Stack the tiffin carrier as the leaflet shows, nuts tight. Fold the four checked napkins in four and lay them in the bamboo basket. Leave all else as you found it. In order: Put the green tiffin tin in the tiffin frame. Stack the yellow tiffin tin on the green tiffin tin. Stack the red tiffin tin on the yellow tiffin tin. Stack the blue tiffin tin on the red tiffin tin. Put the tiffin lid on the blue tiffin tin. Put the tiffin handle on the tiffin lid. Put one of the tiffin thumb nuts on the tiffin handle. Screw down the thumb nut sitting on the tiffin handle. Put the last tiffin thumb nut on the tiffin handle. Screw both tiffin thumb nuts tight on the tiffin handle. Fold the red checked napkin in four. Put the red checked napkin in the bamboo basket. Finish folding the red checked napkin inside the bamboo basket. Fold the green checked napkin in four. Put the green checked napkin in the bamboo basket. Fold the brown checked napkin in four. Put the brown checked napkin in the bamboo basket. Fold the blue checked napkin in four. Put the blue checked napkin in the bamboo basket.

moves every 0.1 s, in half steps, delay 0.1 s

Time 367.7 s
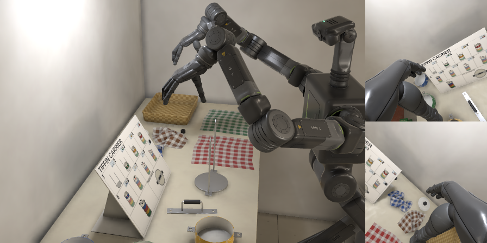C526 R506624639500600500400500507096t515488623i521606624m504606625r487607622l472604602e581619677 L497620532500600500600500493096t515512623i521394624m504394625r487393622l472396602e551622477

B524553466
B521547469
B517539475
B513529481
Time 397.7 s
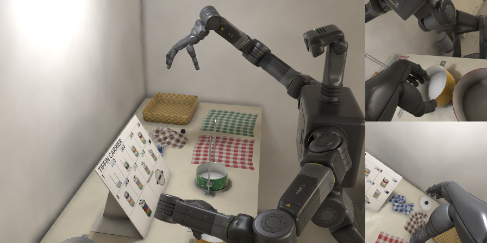C526 R501623628500600500402500520096t515488623i521606624m504606625r487607622l472604602e580619658 L518712488514597521429524434046t515484624i521423626m504423626r487423622l472420609e553659423

L503534500
L503544500
L502550501
L502548501
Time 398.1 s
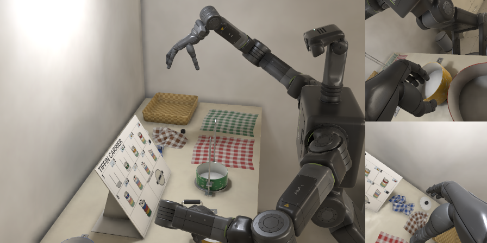C526 R501624628500600500402500520096t515488623i521606624m504606625r487607622l472604602e580619658 L518719488514597521429524434046t515484624i521423626m504423626r487423622l472420609e553661424

L503538500
L503526500
L502512501499500502500
L502504501
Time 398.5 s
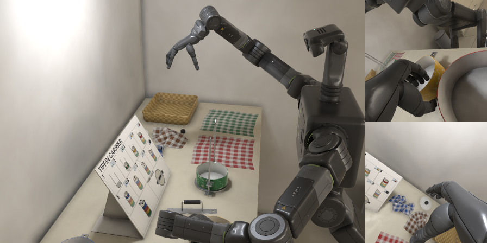C526 R501623628500600500402500520096t515488623i521606624m504606625r487607622l472604602e580619658 L518727488514597521429524434046t515484624i521423626m504423626r487423622l472420609e552664425

hold
hold
Lt500495501i500506500m500505500r500506500l500506500
hold
Li500507500m500506500r500506500l500506500
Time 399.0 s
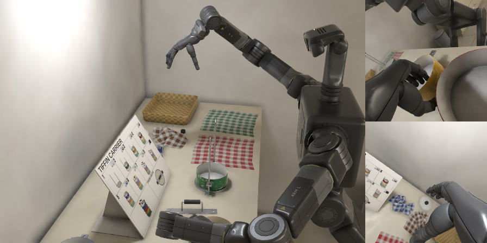C526 R501623628500600500402500520096t515488623i521606624m504606625r487607622l472604602e580619658 L518727488513597520429524434039t515481625i521428626m504427626r487427622l472425609e552664425

Lt500495500i500507500m500506500r500506500l500505500
Lt500495500i500507500m500506500r500506500l500505500
Lt500495500i500507500m500506500r500506500l500505500
Lt499495500i500507500m500506500r500506500l500505500
